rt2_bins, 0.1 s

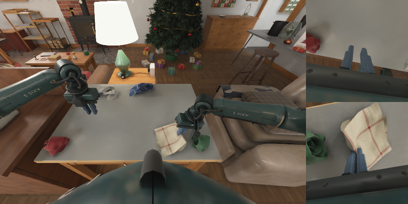R 395 -135 820, -1 25 -97, -4 97 25, 3. L 447 282 921, -1 0 -100, 1 -100 0, 18. Base. Head 0 45. Camera 111 0 1320, 71 0 -71, 0 -100 0

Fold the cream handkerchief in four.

0 128 123 124 133 128 128 247 128 128 128 128 128 128 214 128 128 128 128 128
